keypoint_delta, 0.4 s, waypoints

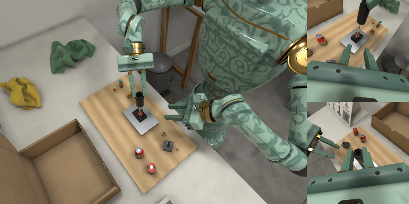R -36 501 339, 12 62 -78, -99 0 -15, 23. L 70 562 302, -77 57 27, 33 0 94, 34. Base. Camera 697, 2 85 52, 100 -2 0

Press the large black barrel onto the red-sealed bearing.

R499505499477500498523500504 L500500500
